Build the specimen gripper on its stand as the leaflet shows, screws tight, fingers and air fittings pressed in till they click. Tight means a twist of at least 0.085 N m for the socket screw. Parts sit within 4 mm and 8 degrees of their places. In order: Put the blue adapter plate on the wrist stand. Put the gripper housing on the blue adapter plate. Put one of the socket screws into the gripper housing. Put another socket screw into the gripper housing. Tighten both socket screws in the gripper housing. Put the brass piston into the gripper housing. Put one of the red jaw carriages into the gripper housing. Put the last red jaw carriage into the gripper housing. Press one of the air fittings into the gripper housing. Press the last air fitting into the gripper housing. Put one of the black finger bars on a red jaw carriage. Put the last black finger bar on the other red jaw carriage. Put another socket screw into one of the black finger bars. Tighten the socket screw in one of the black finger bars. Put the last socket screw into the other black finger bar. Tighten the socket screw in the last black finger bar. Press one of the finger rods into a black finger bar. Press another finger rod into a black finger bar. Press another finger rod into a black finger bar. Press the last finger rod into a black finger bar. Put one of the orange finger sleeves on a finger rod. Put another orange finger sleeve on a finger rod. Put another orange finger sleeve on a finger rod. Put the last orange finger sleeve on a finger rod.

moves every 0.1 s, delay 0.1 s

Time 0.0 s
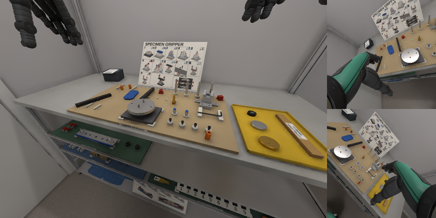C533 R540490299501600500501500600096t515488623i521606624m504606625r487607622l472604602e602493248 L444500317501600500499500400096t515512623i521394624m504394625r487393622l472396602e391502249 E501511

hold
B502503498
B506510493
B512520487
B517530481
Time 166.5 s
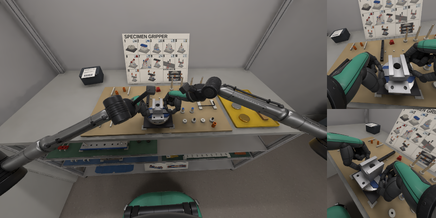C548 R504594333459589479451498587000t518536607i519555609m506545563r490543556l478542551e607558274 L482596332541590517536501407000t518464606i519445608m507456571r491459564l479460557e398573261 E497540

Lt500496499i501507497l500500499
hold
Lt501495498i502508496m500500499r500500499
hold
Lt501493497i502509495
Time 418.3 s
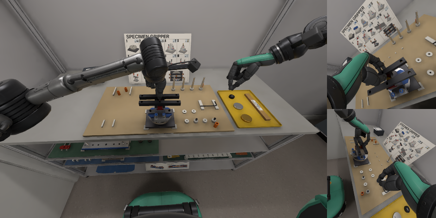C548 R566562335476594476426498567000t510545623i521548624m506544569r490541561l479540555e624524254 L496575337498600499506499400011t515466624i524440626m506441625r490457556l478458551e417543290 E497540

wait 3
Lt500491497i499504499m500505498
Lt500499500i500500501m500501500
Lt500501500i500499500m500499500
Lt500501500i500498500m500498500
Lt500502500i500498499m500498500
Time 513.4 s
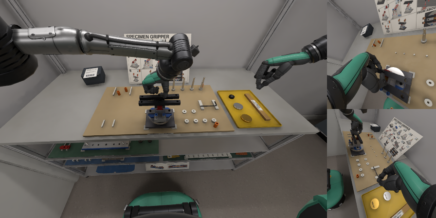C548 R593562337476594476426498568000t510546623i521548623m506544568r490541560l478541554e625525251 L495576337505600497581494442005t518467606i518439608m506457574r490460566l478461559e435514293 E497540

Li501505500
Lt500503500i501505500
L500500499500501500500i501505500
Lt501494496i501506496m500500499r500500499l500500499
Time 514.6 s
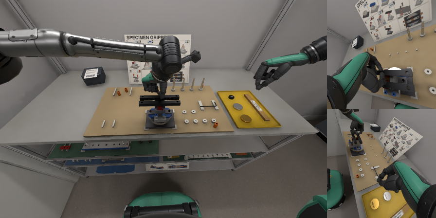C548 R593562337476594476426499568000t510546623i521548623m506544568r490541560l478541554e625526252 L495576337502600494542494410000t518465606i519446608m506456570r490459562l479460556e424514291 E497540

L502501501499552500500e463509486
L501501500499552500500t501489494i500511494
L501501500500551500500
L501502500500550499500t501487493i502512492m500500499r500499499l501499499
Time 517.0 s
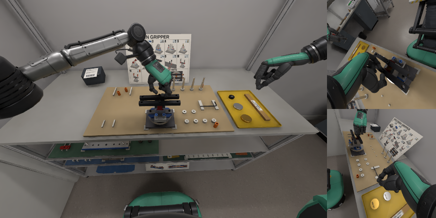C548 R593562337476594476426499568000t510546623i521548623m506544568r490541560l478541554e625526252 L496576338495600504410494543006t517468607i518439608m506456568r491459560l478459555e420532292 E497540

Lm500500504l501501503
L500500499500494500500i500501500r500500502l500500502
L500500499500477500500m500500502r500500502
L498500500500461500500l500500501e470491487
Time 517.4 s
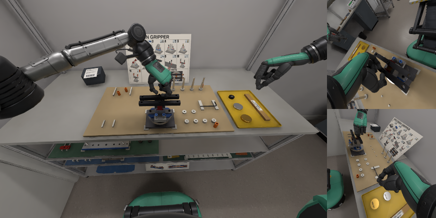C548 R593562337476594476426499568000t510546623i521548623m506544568r490541560l478541554e625526251 L496576338495600503409494541005t517467607i518439608m506456573r490459564l479461558e420532291 E497540

L498499500501454500500r500501501
L498499499501453500500r500501501
L499499499501454499500
L499499499501454499500e489476490
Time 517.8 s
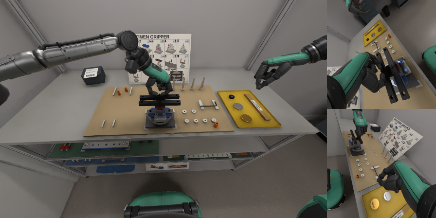C548 R593562337476594476426499568000t510546623i521548623m506544568r490541560l478541554e625526252 L495576338493600499403493479004t517467607i518439608m506457574r490459565l479461559e408527286 E497540

L499499499500454499500
L499499499500454500500
L500500498500453500500
L500500499501453500500e519484507
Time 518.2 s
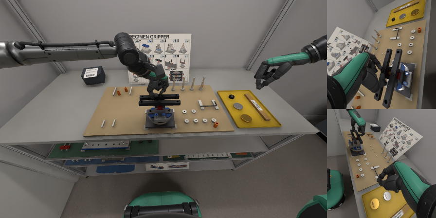C548 R593562337476594476426499568000t510546623i521548623m506544568r490541560l478541554e625526252 L495576338496600495438494422004t517467607i518439608m506457574r490460566l479461559e406518283 E497540

L500499499501453500500
L500499499500453501500e531489513
L500500498500454501500
L500500499500454501500e537493511
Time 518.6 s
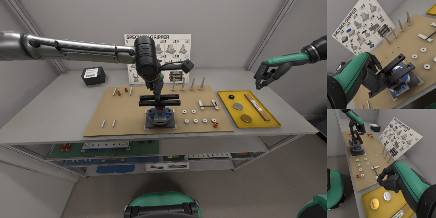C548 R593562337476594476426499568000t510546623i521548623m506544568r490541560l478541554e625526252 L495576337500600494502494400004t517467607i518439608m506457574r490460566l479461559e415512287 E497540

L501499499500453501500
L501499498500453501500
L502500497499453500500e538505509
L501500498499459500500t500496500i500504500
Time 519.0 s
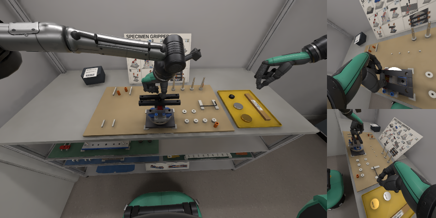C548 R593562336476594476426499568000t510546623i521548623m506544568r490541560l478541554e625525251 L495576337504600496565494424004t517467607i518439608m506457574r490460566l479461559e431511291 E497540

L500500499499477501500t500495500i500505500
L499501500i501505500
L498500500t500502499i501506499
Lt500502499i500502499
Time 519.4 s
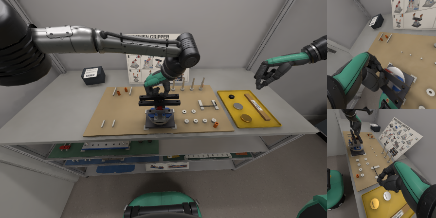C548 R593562337476594476426499568000t510546623i521548623m506544568r490541560l478541554e625526251 L495576336505600496589494454000t517464607i518443608m506457574r490460566l479461559e439513293 E497540

Lt500498497i500503497m500500499r500500499l500500499
Lt500495498i500503498m500500498
L500500500500501500500r500500498l500500498
L500500500500507500500m500500498
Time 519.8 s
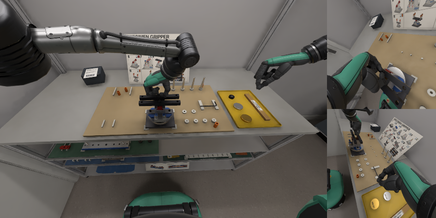C548 R593562337476594476426499568000t510546623i521548623m506544568r490541560l478541554e625526251 L495576336505600496588494454000t517465606i519446607m506457573r490460565l479461559e439513293 E497540

L500500501500525500500i501503499
L500500501500542500500r500499499e470492494
L499501501499550500500m500500499
L500501501499552500500t501496498i501505498e459499489
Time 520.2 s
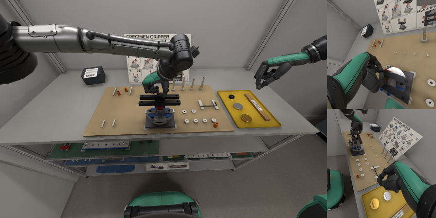C548 R593562337476594476426498568000t510546623i521548623m506544568r490541560l478541554e625526251 L495576337503600495568494426000t517465606i519446608m507457571r490460563l478461557e432511292 E497540

L500501501499552500500t501495498r500500499l501499499
L501501500500552499500i500506497m500500499e462508487
L501501500499552499500t501494497
L501501500499551499500t501493496i501507496
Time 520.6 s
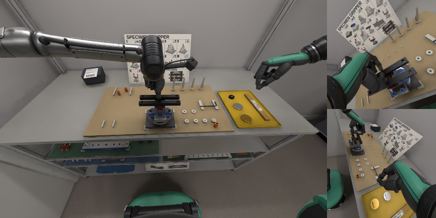C548 R593562337476594476426498568000t510546623i521548623m506544568r490541560l478541554e625526252 L495576338498600494496494400000t517465606i519446608m507457570r490459562l479460556e415513287 E497540

L501501501500549499500e480513492
L501501500500548499500
L501501500499547500500t502491495i502509495m500500499r500500499l500500499
L501501500499547500500
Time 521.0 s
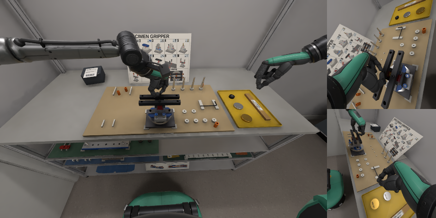C548 R593561336476594476426499568000t510546623i521548623m506544568r490541560l478541554e625525251 L496575338495600496430494429000t517465606i519446608m507457570r490459562l479460556e406518283 E497540

L501501499499548499500
L501501499499550499500t501490495i499510494m500500499r500500499
L501501498498552500500t501489494i499511493l500500499e529517516
L501501498498551500500
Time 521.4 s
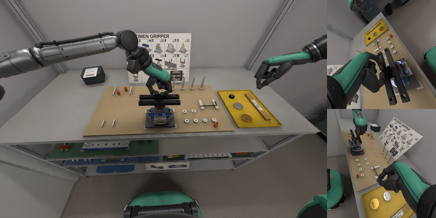C548 R593561336476594476426499568000t510546623i521548623m506544568r490541560l478541554e625525251 L496575338493600501400494493000t518464606i523446608m507457569r490459561l479460555e410528287 E497540

L500501498499535500500t502488493i498512492
L500501499499515500500t503489494m500500499r500499499
L498501500t501495498i500505498r500499500
L497501500500500500500t500501500i501500500m500500501r500500501
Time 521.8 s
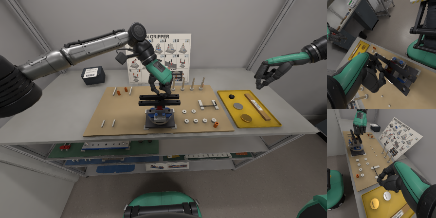C548 R593562337476594476426498568000t510546623i521548623m506544568r490541560l478541554e625526251 L497576338495600503410494543000t517464606i520446608m507457568r490459560l479460555e420531292 E497540

Li501499500m500500501r500501501
Lt500502500i500498500
Lt500503500i500497500
Lt500503500i500496500
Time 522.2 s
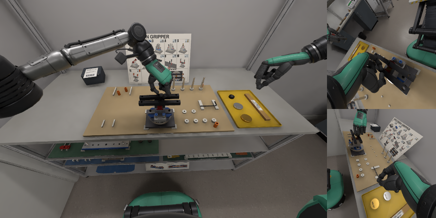C548 R593562337476594476426499568000t510546623i521548623m506544568r490541560l478541554e625526251 L496576338495600503410494543000t517465606i521444608m507457568r490459561l479460555e420531292 E497540

Lt500501500
Li501498500
L500499500500493500500i499498500m500500502r500500502l500500502
L499499501500475500500m500500504l500501503e482494493
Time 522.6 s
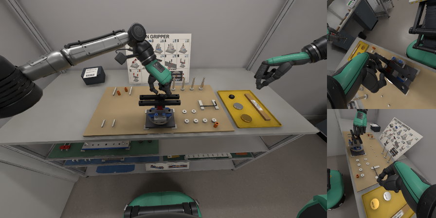C548 R593562337476594476426499568000t510546623i521548623m506544568r490541560l478541554e625525251 L496576338495600503410494543004t517467606i521441608m507457568r490459561l479460555e420531292 E497540

L498500501500460500500t501500500i498499500m500500504l500501504
L498500500500455499500i498500500m500500503r500500502e470486485
L499500498501454499500
L499499499501454499500m500500501r500500502
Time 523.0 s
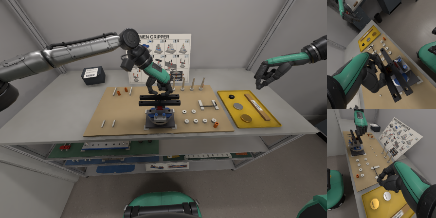C548 R593562337476594476426499568000t510546623i521548623m506544568r490541560l478541554e625526252 L496576338494600500400494495004t517467606i519439608m507457573r490459563l478461558e411528287 E497540

L499498499501454499500
L499500498500454500500r500500501l501500501
L499500498500453500500e506475498
L500499499500453500500
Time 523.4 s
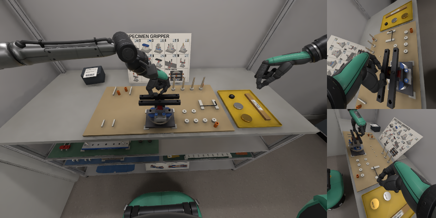C548 R593561336476594476426499568000t510546623i521548623m506544568r490541560l478541554e625525251 L495576338495600496426494433004t518467606i518439608m507457574r490459565l479461559e405519283 E497540

L500499499501453500500
L500500499501454500500
L500499499501454501500e532489512
L500500499500453501500
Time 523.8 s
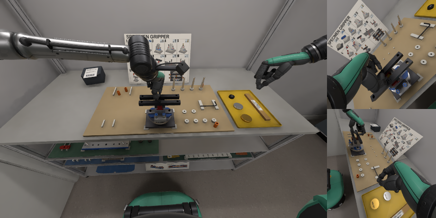C548 R593562337476594476426499568000t510546623i521548623m506544568r490541560l478541554e625526252 L495576337499600494486494401004t518467606i518439608m507457574r490459566l479461560e412512285 E497540

L501500499500453501500e539493512
L501500498500453501500
L501499498500453501500e539499509
L501500498499453500500
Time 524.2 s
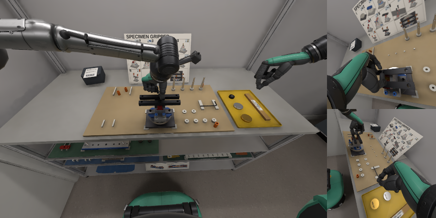C548 R593562336476594476426499568000t510546623i521548623m506544568r490541560l478541554e625525251 L495576337503600495553495415004t518467606i518439608m507457574r490459566l479461560e428509290 E497540

L501500498499461501500t500496500i500504500
L500500499499479501500t500495500i500505500
L499499500i501505500
L498500500t500502500i501505500
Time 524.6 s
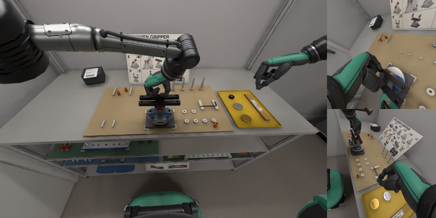C548 R593562337476594476426499568000t510546623i521548623m506544568r490541560l478541554e625526251 L495576337505600497588494454000t517464606i518442608m507457574r490459566l479461560e439512293 E497540

Lt500501499i500502499
Lt501491494i502509494m500500499r500500498l500500498
L500500499500501500500t501491495i501506495m500500497r500500497l500500497
Rt502501501 Lt501490496i501507497
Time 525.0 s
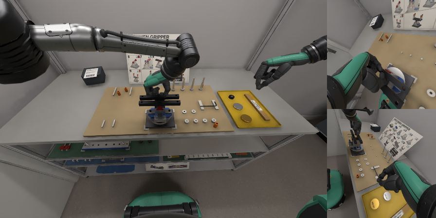C548 R593562337476594476426499568000t510546623i521548623m506544568r490541560l478541554e625526252 L495576337505600497589494454000t518465606i519446607m507457573r490459565l479461559e439512293 E497540

L500500500500508500500t501490495i500508496m500500497r499500497l500499498
L500500501500527500500m500500498r499499498l500499498e483494496
L499501501499544500500t501489494i502509494m500500498
L499501501499550500500e461494490
